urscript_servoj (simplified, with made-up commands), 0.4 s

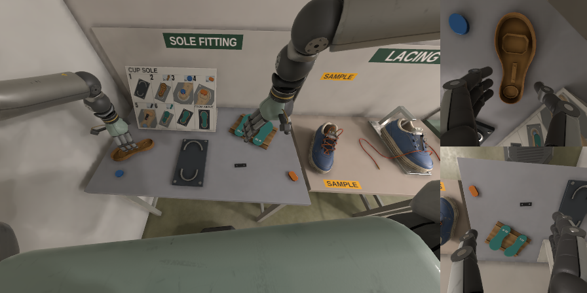R joints 134 39 -122 123 -70 26 79, 444 -196 262, 0 0 -100, 0 100 0, 126, tips 0 -75 145, 23 74 147, 0 74 147, -23 74 147. L joints 101 43 -126 72 -65 16 -39, 603 401 72, -1 0 -100, 93 36 -1, 73, tips 0 46 145, 23 -44 147, 0 -44 147, -23 -44 147. Torso joints 776. Base. Camera 127 -6 651, 57 -5 -82, -9 -100 0
right: servoj([2.3392, 0.6890, -2.1283, 2.1548, -1.2282, 0.4589, 1.3816])
right: rq_move(0)
right: set_thumb([0.000, -0.075, 0.145])
right: set_index([0.023, 0.074, 0.147])
right: set_middle([0.000, 0.074, 0.147])
right: set_ring([-0.023, 0.074, 0.147])
left: servoj([1.7705, 0.7531, -2.2031, 1.2651, -1.1431, 0.2853, -0.6741])
left: rq_move(108)
left: set_thumb([0.000, 0.046, 0.145])
left: set_index([0.023, -0.044, 0.147])
left: set_middle([0.000, -0.044, 0.147])
left: set_ring([-0.023, -0.044, 0.147])
set_torso([0.776])
set_base([0.000, 0.000, 0.0000])

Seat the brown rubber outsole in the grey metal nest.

right: servoj([2.3385, 0.6882, -2.1287, 2.1532, -1.2281, 0.4592, 1.3806])
left: servoj([1.7260, 0.7472, -2.2001, 1.2421, -1.1126, 0.2766, -0.6684])
left: set_index([0.023, -0.045, 0.147])
left: set_middle([0.000, -0.045, 0.147])
left: set_ring([-0.023, -0.045, 0.147])
set_base([0.000, 0.000, 0.0001])
